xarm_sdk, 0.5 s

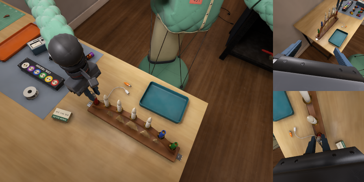R 615 -600 142, 17 19 -97, 74 -67 0, 20. L 803 -61 335, 8 -78 -62, -95 13 -28, 110. Camera 916 -525 680, -48 14 -87, 17 98 7
right.set_servo_cartesian([615.2, -599.7, 142.2, -179.9, -14.9, 48.1])
right.set_gripper_position(153)
left.set_servo_cartesian([803.4, -60.9, 334.9, -155.9, -46.8, -115.6])
left.set_gripper_position(850)

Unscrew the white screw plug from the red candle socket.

right.set_servo_cartesian([614.9, -599.9, 142.0, -180.2, -14.7, 5.4])
left.set_servo_cartesian([803.1, -61.6, 335.1, -155.8, -46.8, -115.8])
